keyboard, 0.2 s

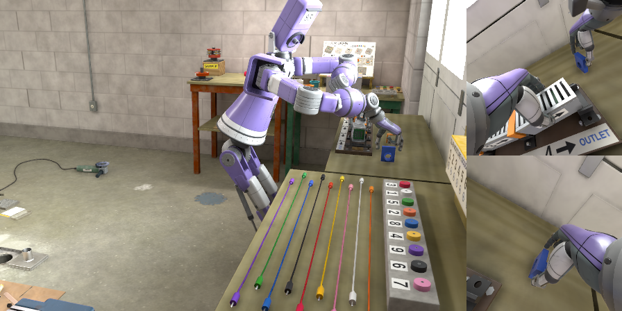R 650 549 1806, 4 99 14, 96 0 -28, 49, tips 15 3 124, 15 91 126, 6 44 74, -10 41 66. L 571 512 1992, -2 99 -10, -97 0 22, 48, tips 15 -14 125, 24 -77 125, 6 -77 125, -10 -41 60. Base. Camera 1499, 0 31 95, 100 0 0

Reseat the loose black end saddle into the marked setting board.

R> a3 r25 w5 k1 z9 thumb 0 -4 0 index 0 4 0 L> r27 s3 i3 e1 l1 x15
